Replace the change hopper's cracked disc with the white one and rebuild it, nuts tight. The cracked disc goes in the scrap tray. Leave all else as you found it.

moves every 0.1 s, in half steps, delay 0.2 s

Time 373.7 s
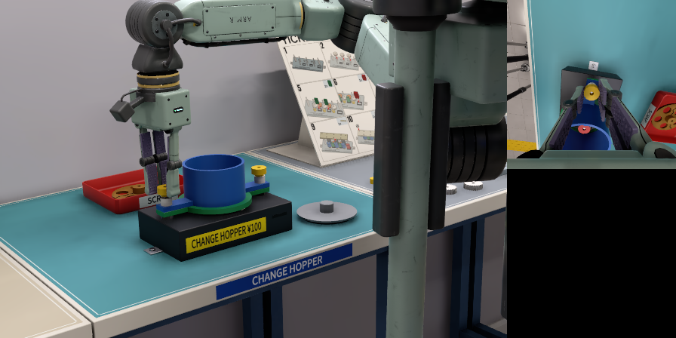C516 R462593559500600500447500585023e544537598

R500504500500620500500e501504503
R500504500500620500500e502502501
R500504500500622500500e502502501
R500504500500618500500e499504502
R500504500500618500500e503494499
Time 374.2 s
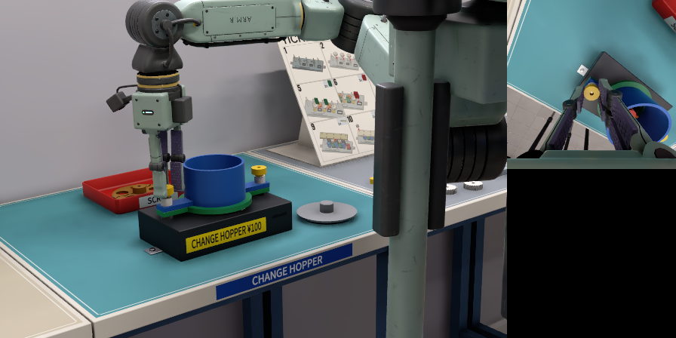C516 R462593559500600500553500585023e544537598

R500504500500618500500e500502500
R500504500500622500500e500502500
R500504500500620500500e499506502
R500504500500620500500e499494497
R500504500500610500500
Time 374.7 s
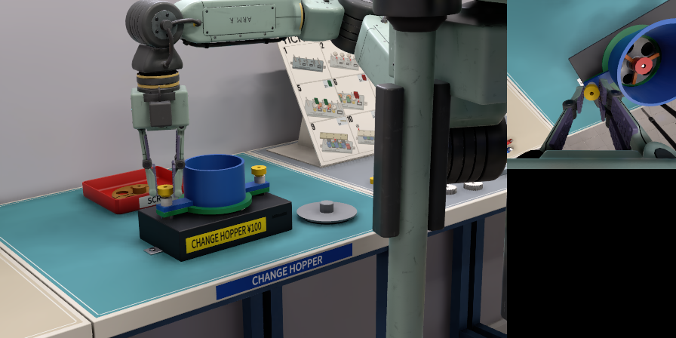C516 R462593559500600500599500490023e544537598

R500504500500568500500
R500502500500524500500
hold
hold
R500502500500500500510
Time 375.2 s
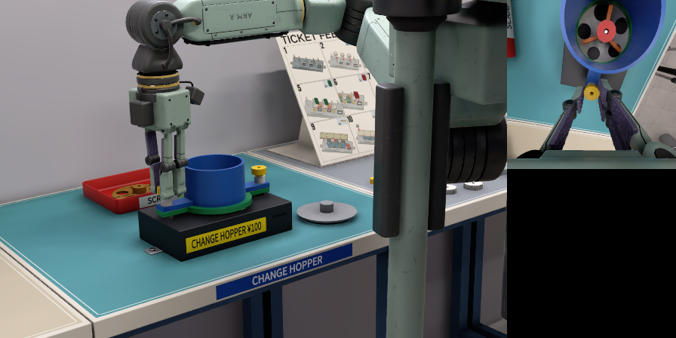C516 R462593559500600500574500433023e544533597

R500502500500500500508
hold
hold
R500500500500492500500
R500500500500450500500
